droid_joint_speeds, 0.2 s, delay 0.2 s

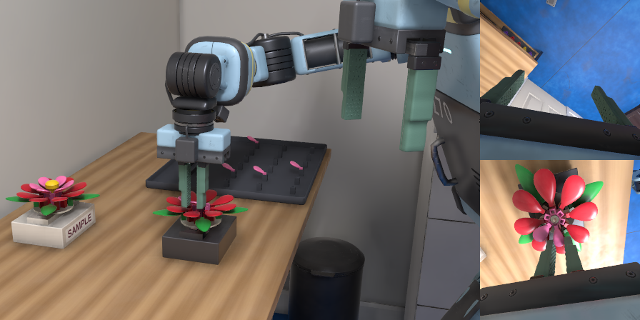R joints 100 13 -80 83 76 -93 -5, 520 -17 103, 1 3 -100, -96 28 0, 16. L joints 131 77 -72 129 -64 113 -107, 321 345 331, 1 0 -100, -25 97 0, 110. Torso joints 432. Base. Camera 475 902 470, -3 -95 -31, -100 3 2

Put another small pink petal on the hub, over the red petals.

[0.00, 0.00, 0.00, 0.00, 0.00, 0.00, 0.00, 0.88, 0.00, 0.00, 0.00, 0.00, 0.00, 0.00, 0.00, 0.00, 0.000, 0.000, 0.000, 0.00]
